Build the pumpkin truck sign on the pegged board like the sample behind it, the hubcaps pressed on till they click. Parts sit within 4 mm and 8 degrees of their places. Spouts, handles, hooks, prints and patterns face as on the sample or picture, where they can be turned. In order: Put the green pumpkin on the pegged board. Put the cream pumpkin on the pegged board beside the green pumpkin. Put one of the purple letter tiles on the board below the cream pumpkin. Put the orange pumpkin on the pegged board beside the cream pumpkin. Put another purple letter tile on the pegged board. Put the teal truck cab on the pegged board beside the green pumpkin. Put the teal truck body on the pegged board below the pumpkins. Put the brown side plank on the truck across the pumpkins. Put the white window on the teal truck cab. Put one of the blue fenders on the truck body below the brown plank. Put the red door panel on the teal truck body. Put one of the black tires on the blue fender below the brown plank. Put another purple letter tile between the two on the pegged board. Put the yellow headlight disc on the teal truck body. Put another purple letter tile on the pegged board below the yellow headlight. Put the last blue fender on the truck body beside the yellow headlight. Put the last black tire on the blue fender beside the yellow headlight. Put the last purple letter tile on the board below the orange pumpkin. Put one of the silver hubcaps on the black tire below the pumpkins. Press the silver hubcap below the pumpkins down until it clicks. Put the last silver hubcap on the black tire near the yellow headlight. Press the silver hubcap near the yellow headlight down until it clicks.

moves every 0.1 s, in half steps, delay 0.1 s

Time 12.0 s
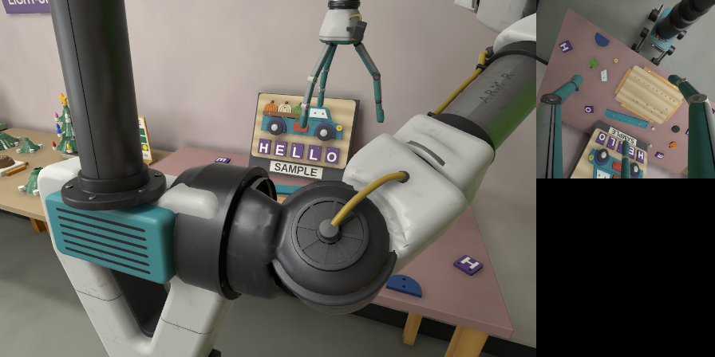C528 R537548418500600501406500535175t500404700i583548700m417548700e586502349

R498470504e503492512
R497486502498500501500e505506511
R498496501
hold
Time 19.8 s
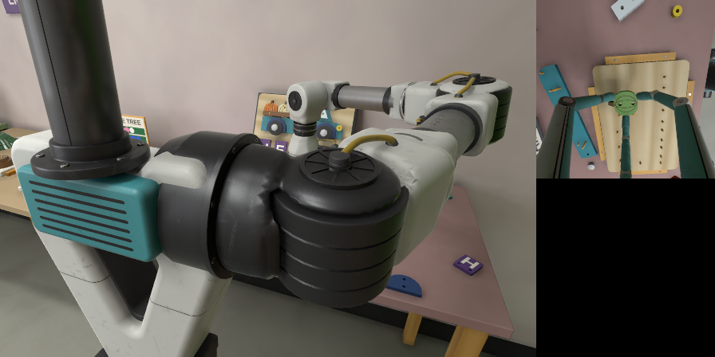C528 R521618442500600500418500443046t500471699i525515699m475515699e580535372

R385510565
R401520556
R430530538
R458532523i494495498m507496498
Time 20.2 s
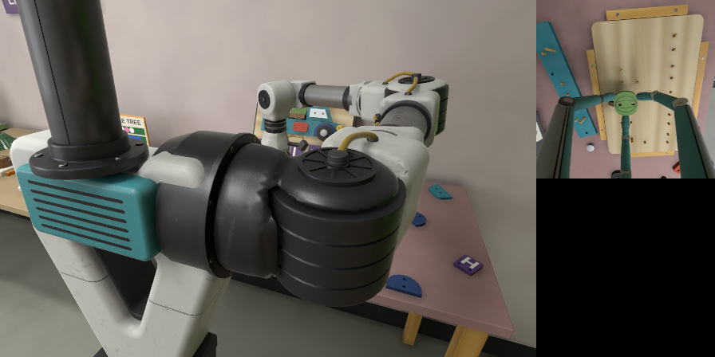C528 R504620452500600500418500443046t500471699i525516699m474515699e564537385

R480526510
R492518502
hold
hold
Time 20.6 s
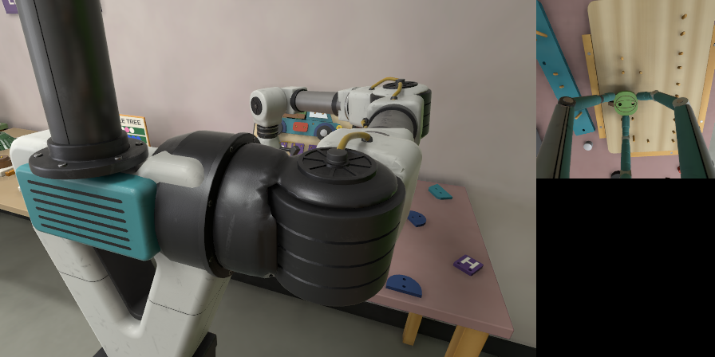C528 R500625455500600500418500443046t500471699i525515699m475515699e559540388

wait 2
R499500498
R499504498499502498500
R500508500
R498510501
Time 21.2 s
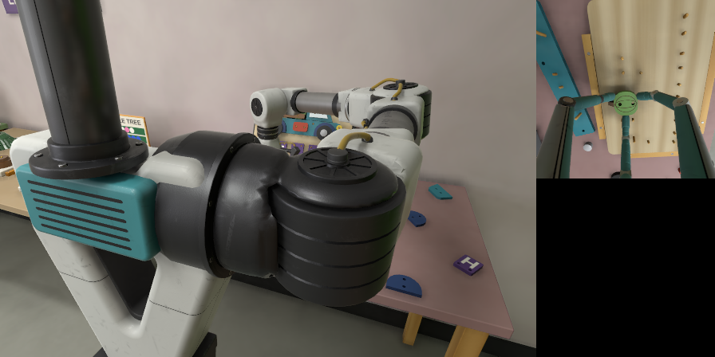C528 R500625455500600501418500443046t500471699i525515699m475515699e559540388

R497510499
R496510498
R498512497
R497512499
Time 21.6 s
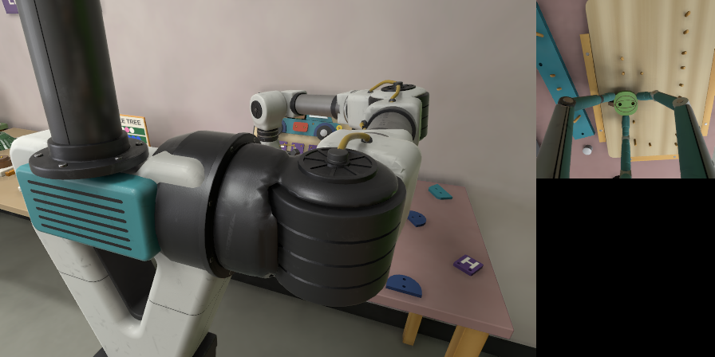C528 R500627455501600500417500444046t500471699i525515699m475515699e558541389

R497512499
R497512499
Re498502501
R499504498
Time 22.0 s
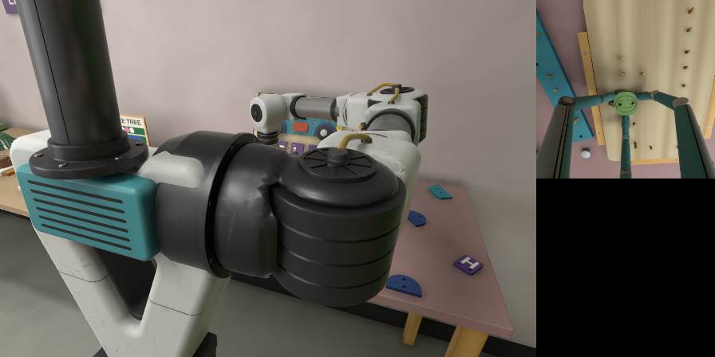C528 R500629455500600500417500444046t500471699i525515699m475515699e558542389

R499500498
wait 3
Rt500504499i495497499m504497499
R497498499t500501500i498499500m501499500
Rt500499500i501500500m499500500
Rt500499500i501501500m499501500
Rt500498500i502501500m498501500
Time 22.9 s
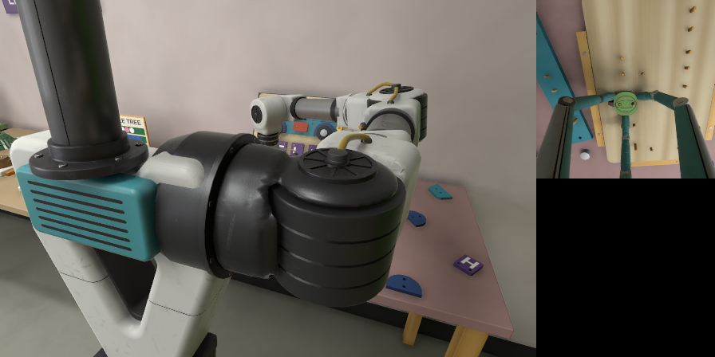C528 R500630455500600500417500444048t500470700i526516699m473516699e558542389

Rt500498500i502501500m498501500
Rt500497500i504502500m497502500
Rm497502500
R499494498i503502500m497502500
R498482497i502501500
R500466496t500499500i501500500m499500500
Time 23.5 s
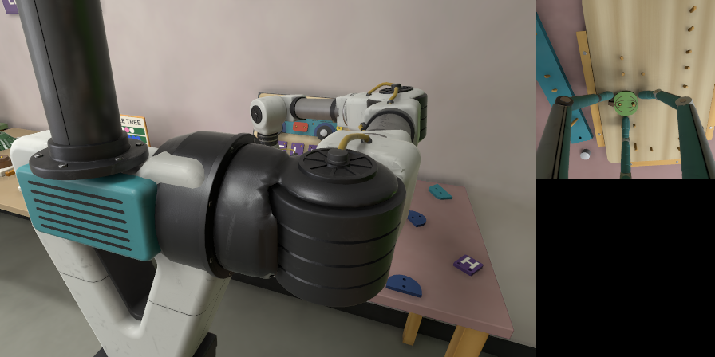C528 R500630455500600500417500444056t500466700i530518699m470518699e558542389

R502444485i500499500m501499500
R510430466t500499500
R521434438
R530450411
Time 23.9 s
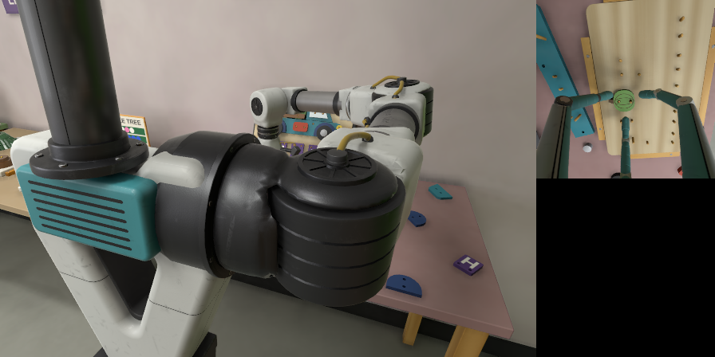C528 R501623453501600500417501444057t500465699i531517699m470518699e560538387

R535468397
R536484394
R532492403
R527496418
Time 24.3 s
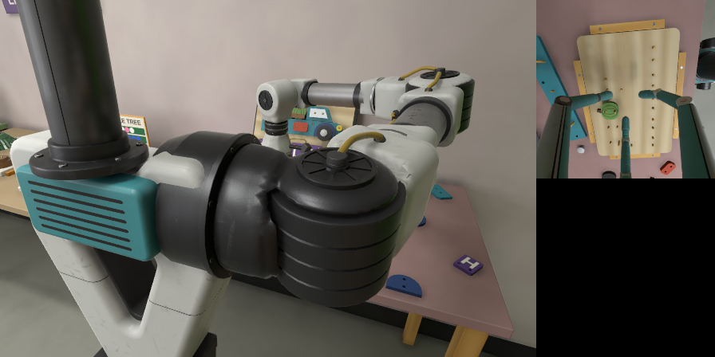C528 R507617438501600501417501444057t500465699i531517699m470517699e572534379

R519498439
R512498458
R506498475
hold
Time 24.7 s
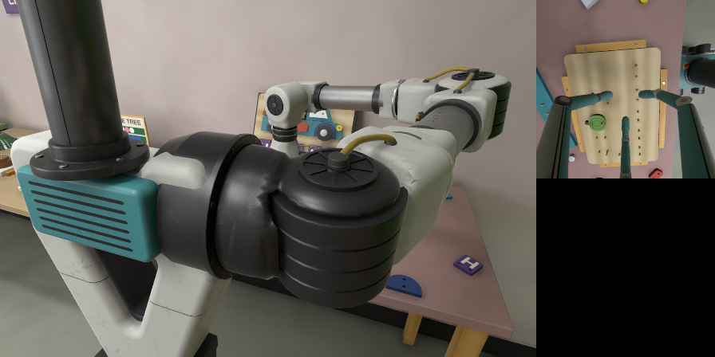C528 R511617427500600501417501444057t500465699i531517699m470517699e580533373

hold
hold
hold
B501502500
B502507501
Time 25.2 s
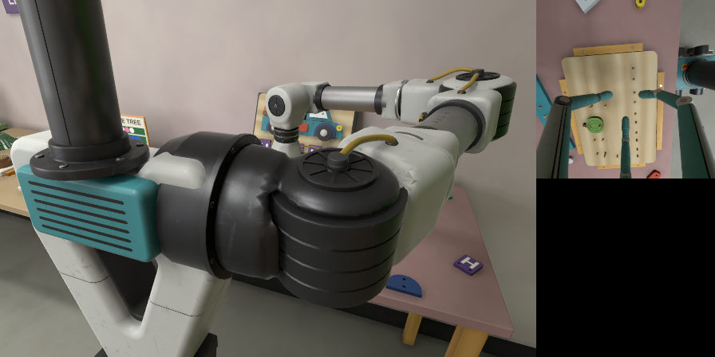C528 R511617426501600500417501444057t500465699i531517699m470517699e580533372

B504515502
B507523503
R489498502 B510531504
B512537505
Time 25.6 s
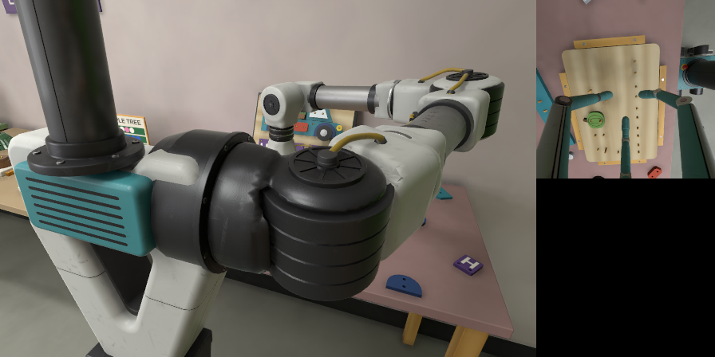C528 R507617429500600500418500443057t500465699i531517699m470517699e575533377

B514543506
B515549507
B517554508
B518558509
